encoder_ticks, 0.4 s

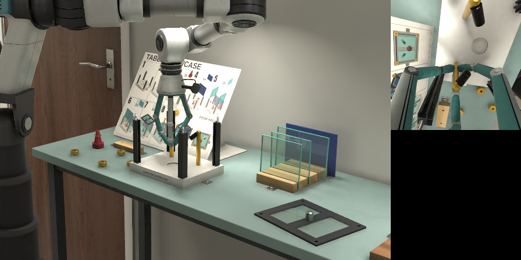R joints 102 77 -125 120 -100 69 88, 346 -325 69, -1 -1 -100, -72 69 0, 5, tips 0 -9 198, 7 5 198, -8 5 198. Torso joints 455. Base. Camera -1341 -937 637, 91 29 -28, 31 -95 1
3208,2922,626,3413,907,2835,3054,5,0,-9,198,7,5,198,-8,5,198,455,0,0,2048

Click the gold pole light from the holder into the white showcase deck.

3179,2913,631,3399,897,2816,3053,44,0,19,185,-29,-17,177,28,-17,177,453,0,0,2048
